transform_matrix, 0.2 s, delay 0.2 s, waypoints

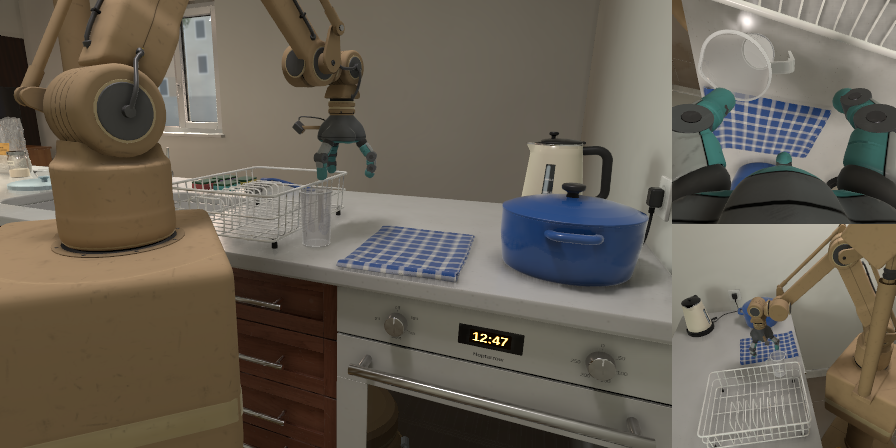R 470 248 1027, 0 0 -100, 87 49 -1, 108, tips 0 -64 120, 56 32 119, -56 32 119. Camera 104 -680 1156, 35 90 -25, 93 -36 0
matrix: -0.487 0.874 -0.005 0.470 0.874 0.487 -0.002 0.248 0.001 -0.005 -1.000 1.027; gripper: 0.108; thumb: 0.000 -0.064 0.120; index: 0.056 0.032 0.119; middle: -0.056 0.032 0.119

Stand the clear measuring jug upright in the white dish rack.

matrix: -0.487 0.873 -0.005 0.422 0.873 0.487 -0.002 0.235 0.001 -0.005 -1.000 1.028; thumb: 0.000 -0.065 0.120; index: 0.056 0.032 0.120; middle: -0.056 0.032 0.120
